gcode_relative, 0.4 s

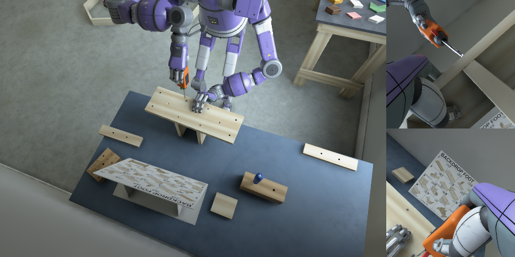R 492 34 373, 5 -2 -100, 99 17 4, 33, tips 24 23 124, 15 72 125, 4 70 125, -12 66 120. L 527 88 173, 100 -4 2, 2 17 -99, 12, tips 15 -32 124, 21 -60 125, 5 -58 125, -13 -55 121. Base. Camera 1015 355 1194, -36 -22 -91, -37 93 -8

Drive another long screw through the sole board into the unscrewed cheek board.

T1 G91 G1 X0.0 Y0.0 Z0.0 A0.0 B0.0 C0.0 S18.3
T2 G91 G1 X0.8 Y3.0 Z-0.3 A0.0 B0.0 C0.0 S0.0
